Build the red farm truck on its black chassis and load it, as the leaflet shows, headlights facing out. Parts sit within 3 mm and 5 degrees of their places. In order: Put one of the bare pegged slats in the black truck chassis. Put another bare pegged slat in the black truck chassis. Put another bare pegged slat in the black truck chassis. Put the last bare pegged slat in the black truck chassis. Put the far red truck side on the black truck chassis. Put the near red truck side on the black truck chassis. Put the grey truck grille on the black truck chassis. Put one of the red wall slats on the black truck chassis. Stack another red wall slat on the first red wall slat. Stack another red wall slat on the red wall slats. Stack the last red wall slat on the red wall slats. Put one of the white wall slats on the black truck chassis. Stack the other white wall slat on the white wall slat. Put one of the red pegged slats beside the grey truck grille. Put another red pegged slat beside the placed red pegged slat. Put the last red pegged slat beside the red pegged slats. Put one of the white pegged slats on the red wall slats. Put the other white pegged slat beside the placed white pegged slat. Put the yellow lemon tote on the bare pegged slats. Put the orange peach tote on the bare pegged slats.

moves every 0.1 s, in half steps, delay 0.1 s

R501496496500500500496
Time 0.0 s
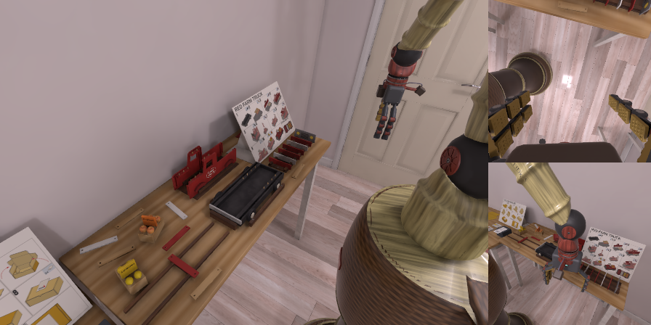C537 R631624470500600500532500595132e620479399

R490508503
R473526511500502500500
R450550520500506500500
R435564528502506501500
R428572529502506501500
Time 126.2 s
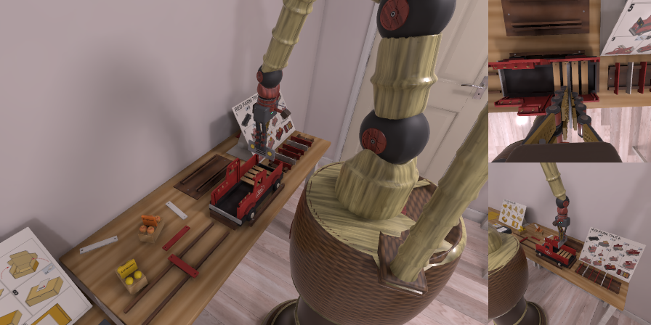C537 R519641465497600504556499583004e550481416

R433484403
R432494401
R433510403499500502500
R433534408
R438550412499500504500
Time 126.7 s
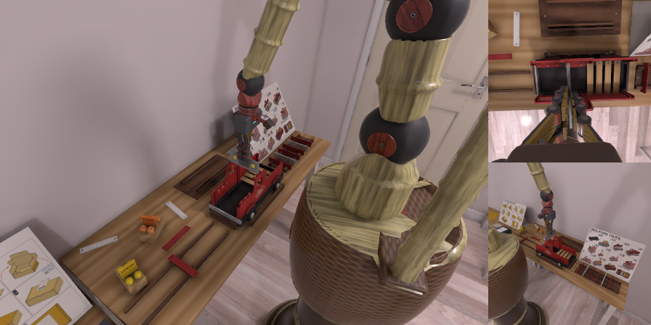C537 R500641439496600505556498583004e541480404

R441556417
R451552429
R465548449
R482534472
R493516491
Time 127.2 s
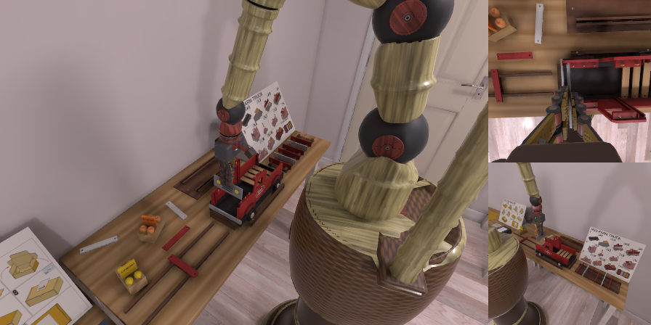C537 R490654424495600504556499583004e528488401

hold
hold
hold
hold
hold
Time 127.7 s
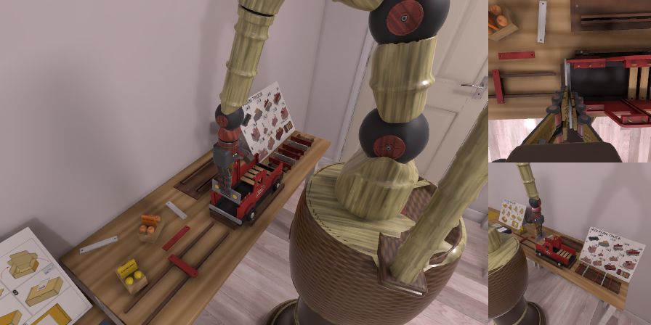C537 R489655423494600504556500583004e527489402

R502498501
R501498503
hold
R502498501
hold
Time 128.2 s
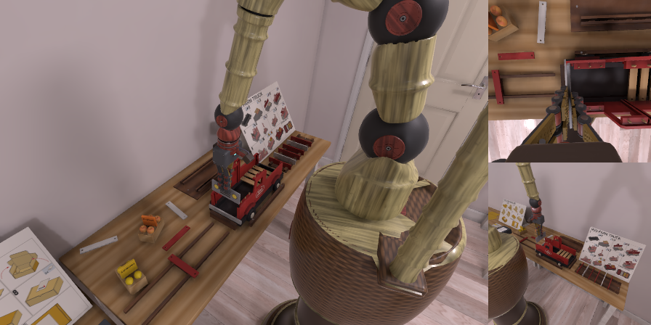C537 R489655424494600504556500583004e527489402

hold
R515480516
R528460535
R543444558
R553440572
R560440581
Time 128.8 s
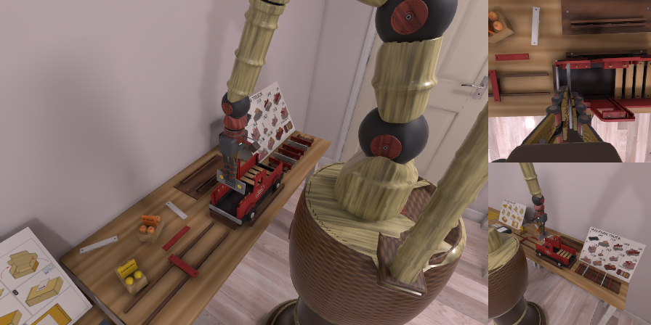C537 R496646434493600503556501583004e538483404

R561446584
R562464586
R565486590499500496500
R566502594
R568512595
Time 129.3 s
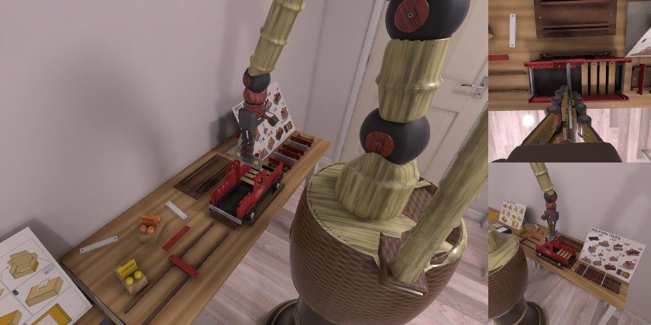C537 R512639456494600502556502583004e549480412

R567520592
R568524588
R568526588
R568528588503500497500
R566528588
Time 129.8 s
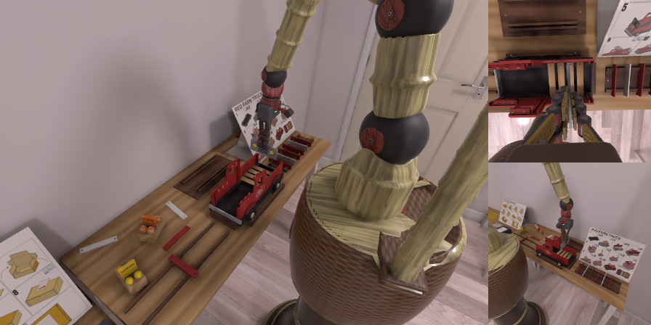C537 R528646479495600502556501583004e555487428

R566528588501502496500
R566528588
R566528588
R566528588
R566528588
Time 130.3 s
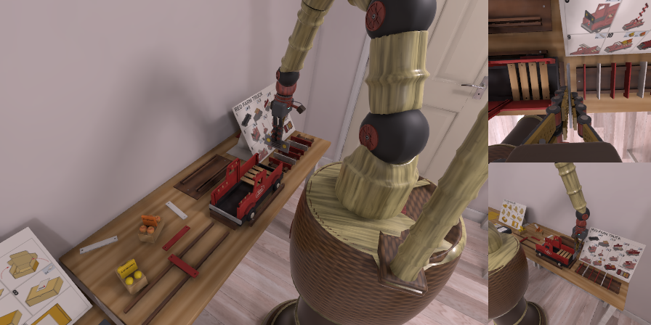C537 R544653502496600502556501583004e563497444

R566528588
R564528589501500498500
R564528589
R565528590
R566528588503500497500
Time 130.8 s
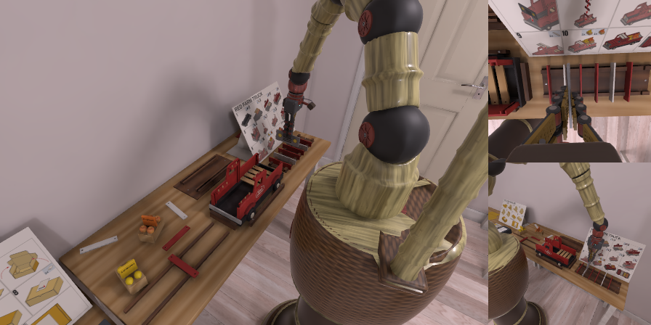C537 R560661525496600501556502583004e572511458

R566526588
R565526585
R564526587
R566528588501500498500
R564528587
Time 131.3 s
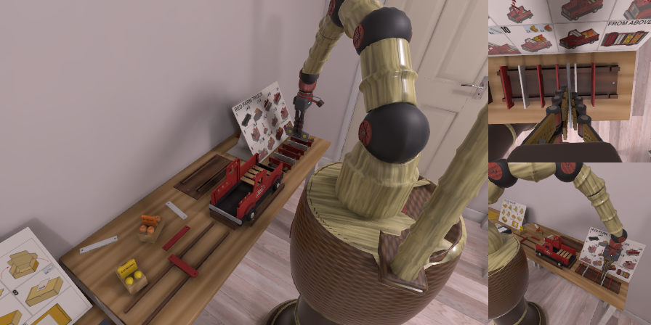C537 R577668548497600501556501583004e580528470

R563528584
R559526579
R545526559
R529526536
R512516515
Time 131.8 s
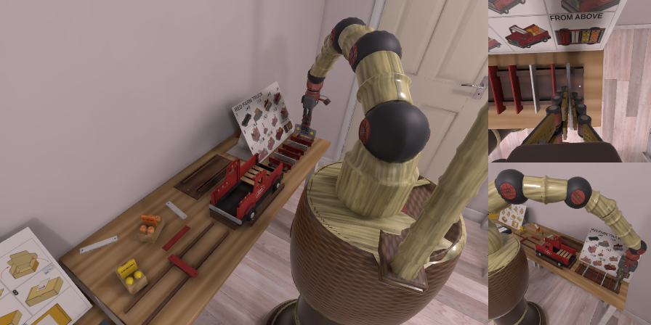C537 R589676566498600500556501583004e587547478

hold
R499496497
hold
hold
hold
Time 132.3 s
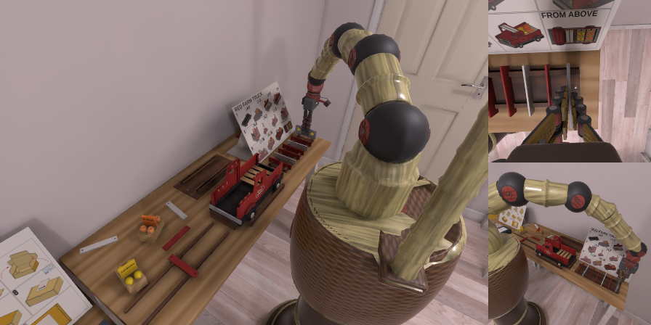C537 R590677566498600501556500583004e587549478

R501496496
R502494494
hold
hold
hold
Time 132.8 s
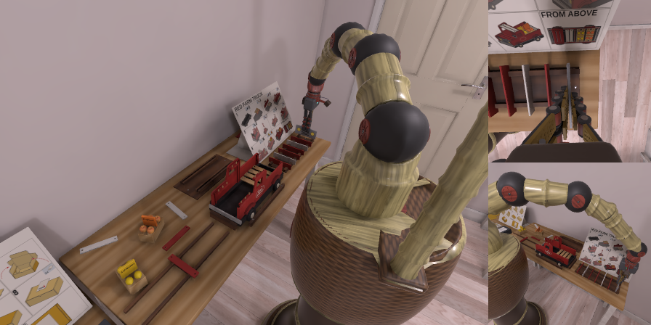C537 R590677566498600501556500583004e587548478

hold
R501504498
R501512496
R501518496
R501516496
R501514496
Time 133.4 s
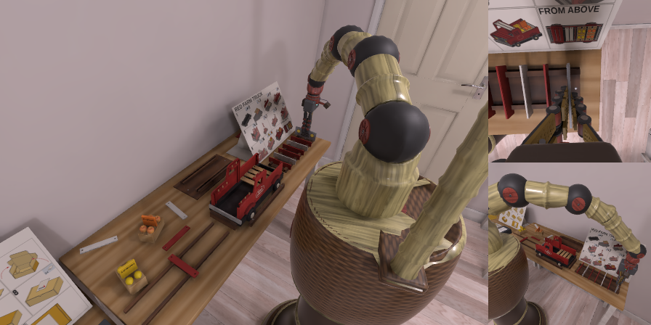C537 R590681566498600501556500583004e587551478

R501514496
R501514496
hold
Re500508513
hold
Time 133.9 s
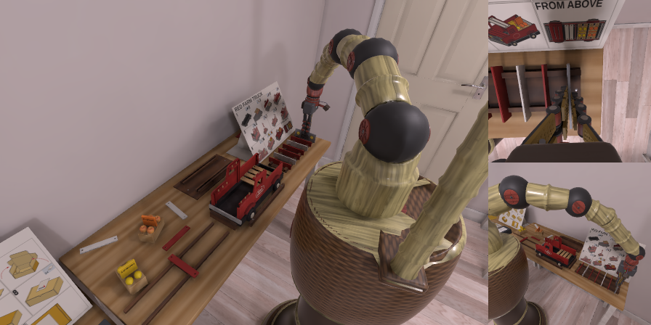C537 R590683566498600501556500583004e587553479

hold
hold
R501496496500500500516
hold
hold
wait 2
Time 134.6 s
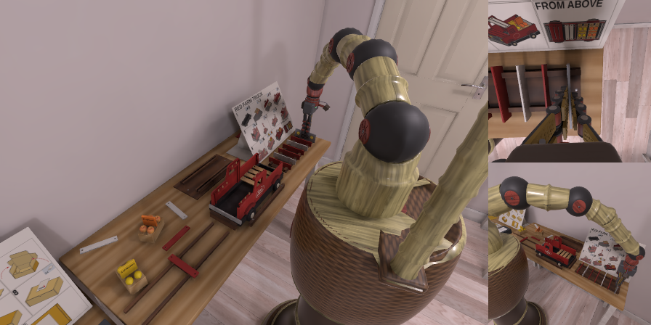C537 R590683566498600501556500583009e587552479

hold
hold
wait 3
R501496498
R501494498
R501484496
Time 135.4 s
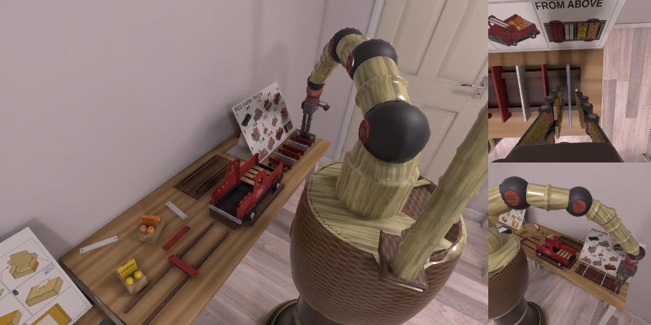C537 R590683566498600501556500583022e587552479

R501472496
R501468496
R501472496
R501482496
hold
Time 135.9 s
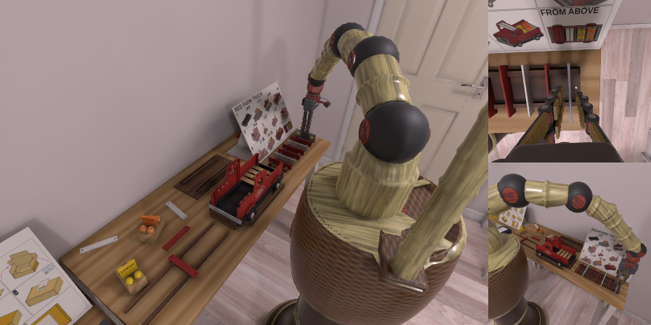C537 R590678566498600501556500583022e587548478

hold
hold
R501506498501500498508
R499516497
R497526497499500497500
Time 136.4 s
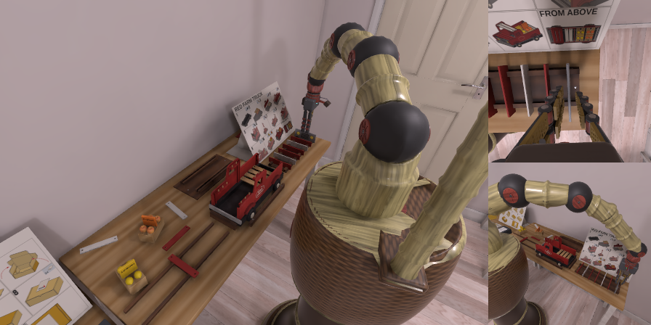C537 R590679566499600501556500583022e587550479

R499522497
R501514496
hold
R501496496500500500500
hold
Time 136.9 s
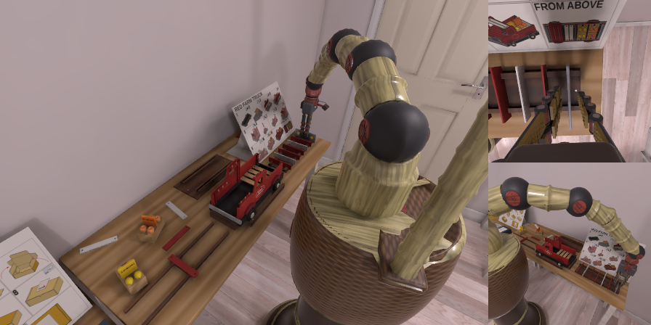C537 R590683566500600500556500583030e587553479

hold
hold
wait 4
R502496494
hold
hold
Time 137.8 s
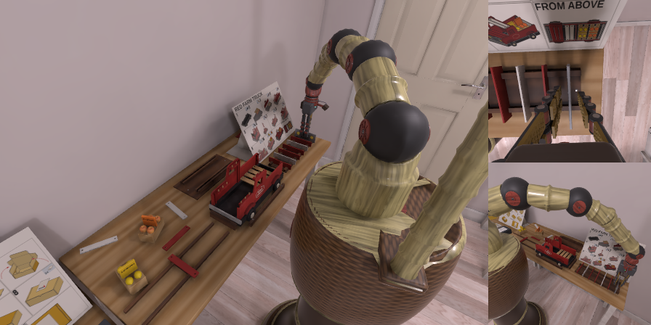C537 R590683566500600500556500583030e587553479

hold
R501494498500500500470
hold
hold
hold
hold
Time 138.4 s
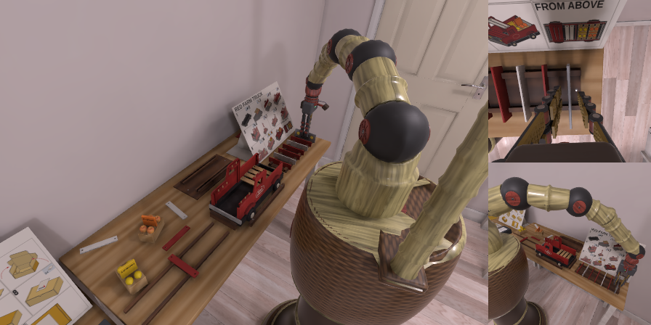C537 R589683566500600500556500583027e586553479

hold
R501496496
hold
hold
hold
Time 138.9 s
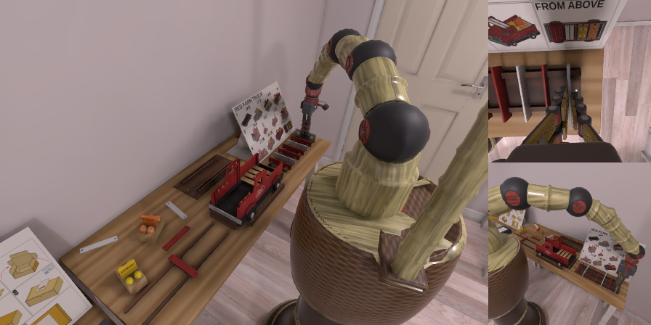C537 R590683566500600500556500583004e587553479

R501492496
R501474496
R496452492
R479442469
R460448439
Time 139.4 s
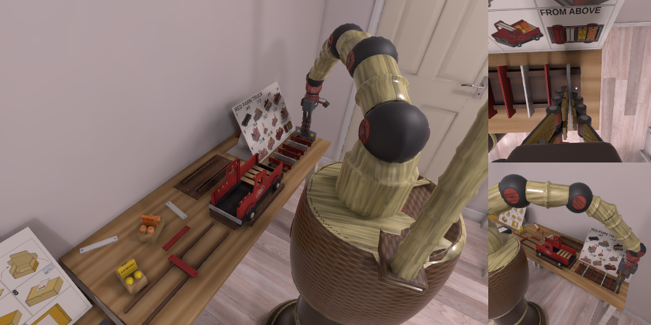C537 R588676564500600500556500583004e586545478

R445458416500500500500
R438462407
R433464403499500502500
R433464403
R435464404
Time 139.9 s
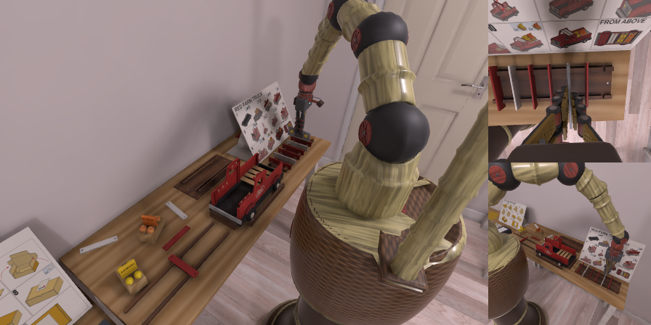C537 R571666540500600502556499583004e577522467

R435466404
R435466404499500504500
R435464402
R435464402
R435464404
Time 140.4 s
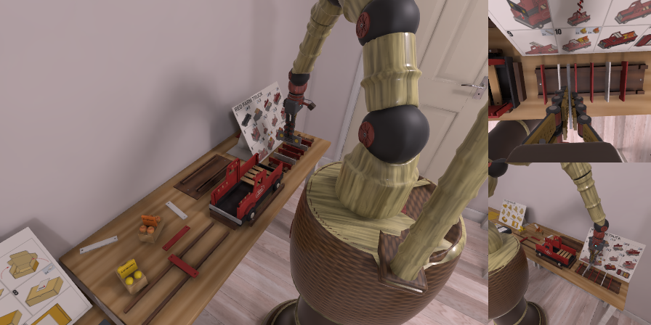C537 R556659518498600502556499583004e568506454

R434466406499500502500
R434464406
R435464404
R435464404499498504500
R433466403
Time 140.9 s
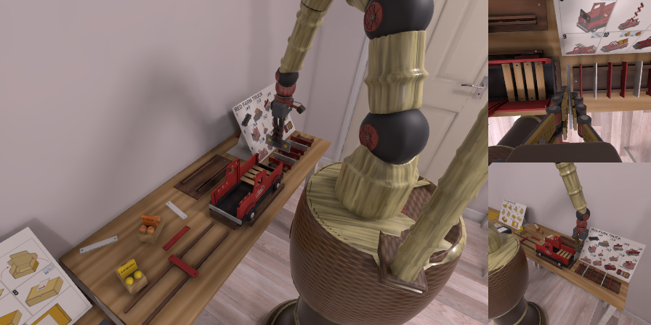C537 R539651494498600503556499583004e559493438

R433464403
R434464406499500502500
R435464404
R435466404
R433466403499500504500
